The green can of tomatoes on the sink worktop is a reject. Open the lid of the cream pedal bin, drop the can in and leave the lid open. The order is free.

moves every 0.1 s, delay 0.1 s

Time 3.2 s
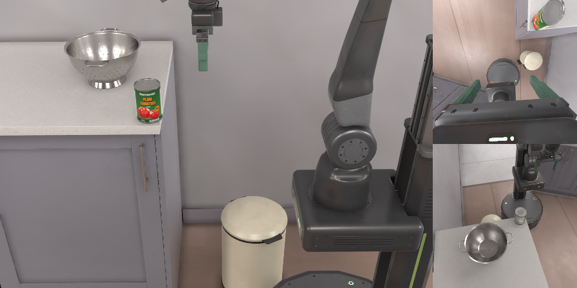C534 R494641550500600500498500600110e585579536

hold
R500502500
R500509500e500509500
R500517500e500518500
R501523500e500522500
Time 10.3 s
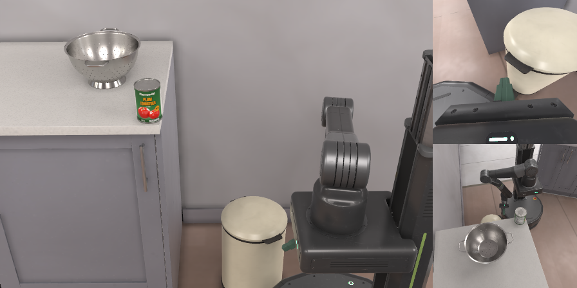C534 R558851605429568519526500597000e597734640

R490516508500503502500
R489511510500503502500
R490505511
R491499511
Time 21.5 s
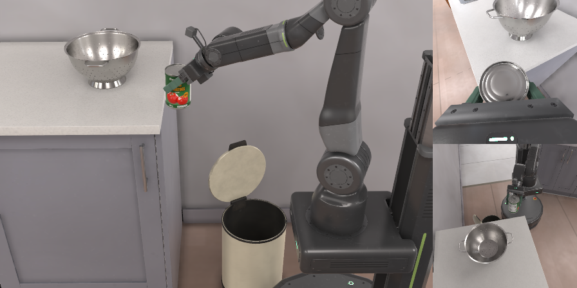C534 R474687606433567531542500591074e576599540

R538535520496508493500
R535538519496508492500
R532542518495508491500
R529544518494508492500
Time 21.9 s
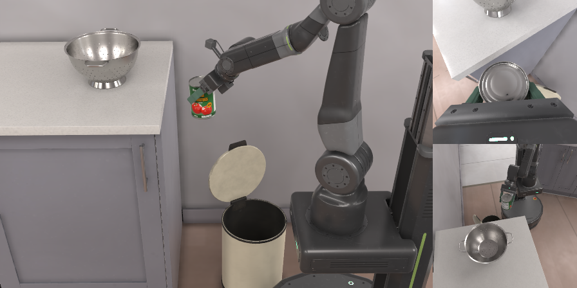C534 R488701614443574535552500585074e573600543

R527545518494508492500
R526545518494508492500
R524546517494507492500
R522547516494506492500
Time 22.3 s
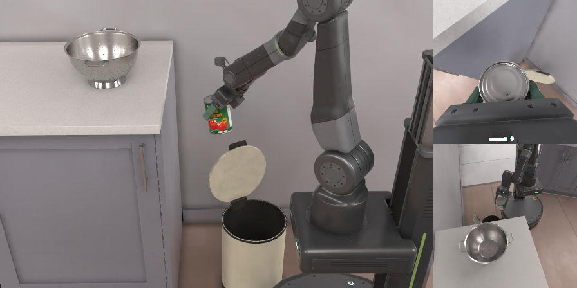C534 R501724624458585533563500578074e558604557

R521547515494506493500
R520547514494506493500
R519546514494506493500
R518546514494506494500
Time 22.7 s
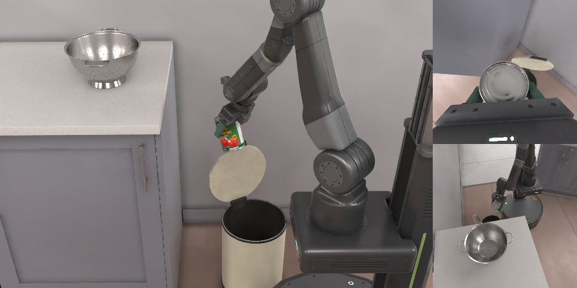C534 R508743630469591529569500573074e548611570

R518547513494506495500
R518547513495505495500
R518547512495505496500
R517547512495505496500
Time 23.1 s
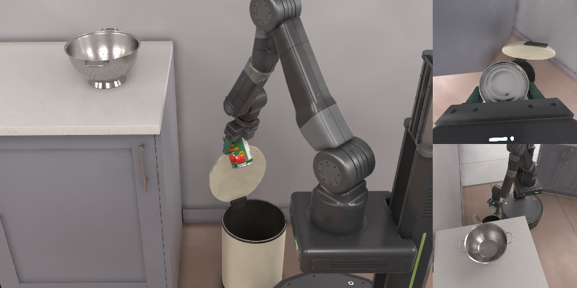C534 R517767638480595522575500566074e536628592

R517547512495505496500
R516547511496505497500
R516547510497504497500
R515547509497504497500
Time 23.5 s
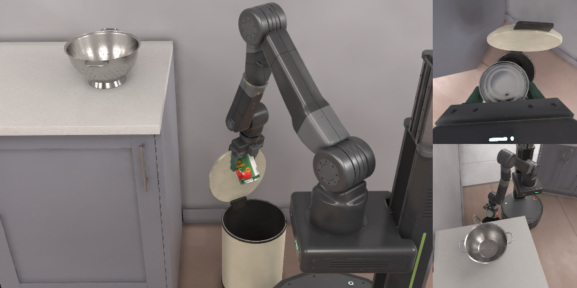C534 R524789643487598517580500560074e531646608

R514548508497504498500
R514549507497504498500
R512549506497503498500
R509549504497502499500
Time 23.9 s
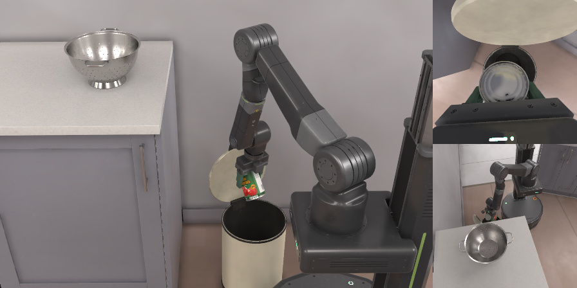C534 R529809647491599513583500556074e529661618

R506549502498502499500
R504550501498501498500
R502549500
R501548499499500499500
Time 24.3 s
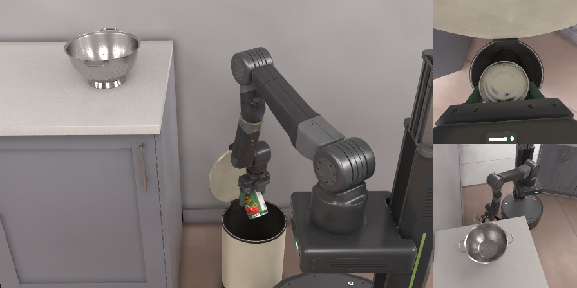C534 R532832649494599510584500554074e527683625

R501545499
R501543499499500500500
R500540499
R500537499
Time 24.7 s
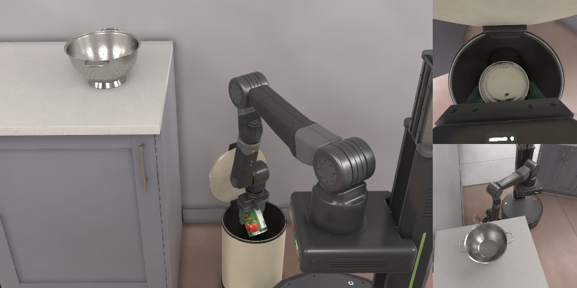C534 R532854648495599508584500554074e526704628

R500532499
R500528500
R500520500501500500500
R500511500
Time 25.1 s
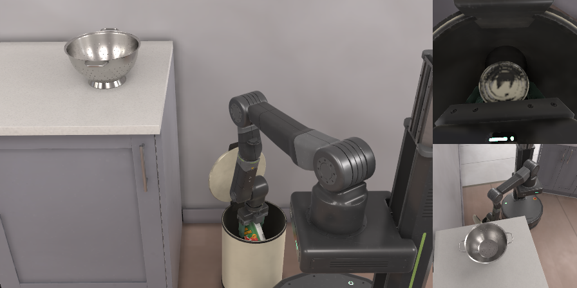C534 R532869648495600508584500554074e526720627

R500503500
hold
hold
R500499500500500500536
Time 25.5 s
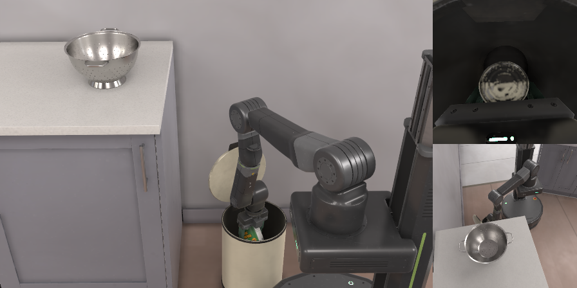C534 R532873648494599509584500554074e526724627

hold
hold
R500496500
R501494499
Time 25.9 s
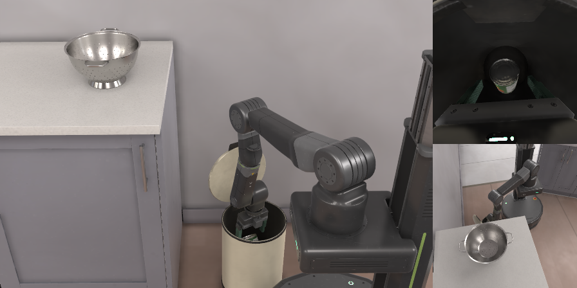C534 R532873649494599509584500554109e526724627

R501489499
R500479499
R500468500501500501500
R500458500
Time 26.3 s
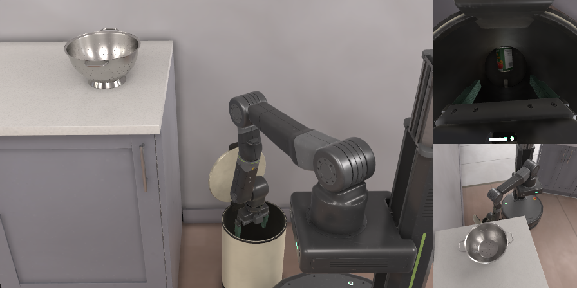C534 R532866648494599509584500554110e526719627

R500451500502500501500
R501448498502500501500
R502447496502500501500
R503447495502500501500
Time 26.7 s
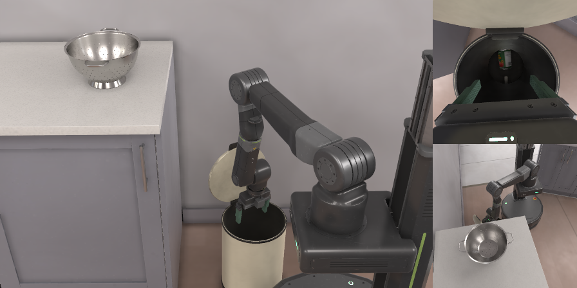C534 R532845648492599512584500554110e526699627

R504448491502500501500
R507450486
R510454481
R511462480
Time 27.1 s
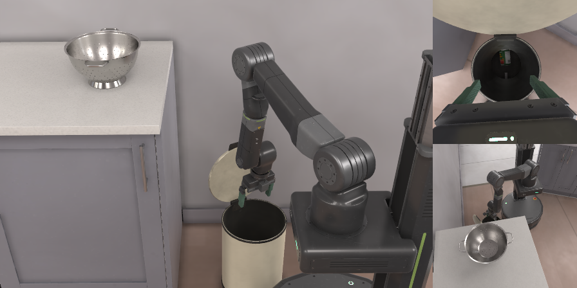C534 R535822643491599514584500554110e528676624

R510471481
R507481486499500500500
R505489491
R503495495
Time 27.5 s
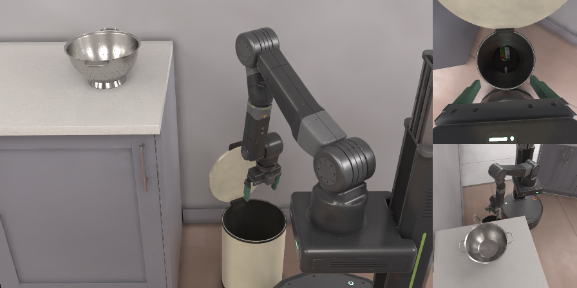C534 R539811636491599514584500554110e530663619

hold
hold
hold
hold
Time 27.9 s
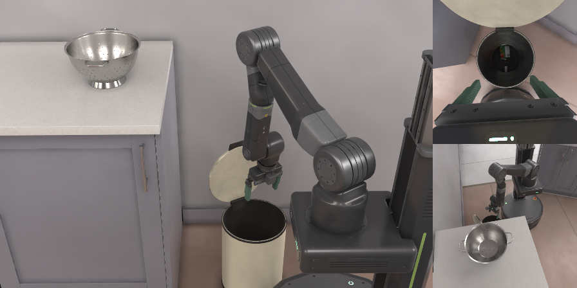C534 R539810636491599513584500554110e531662619

hold
hold
hold
hold
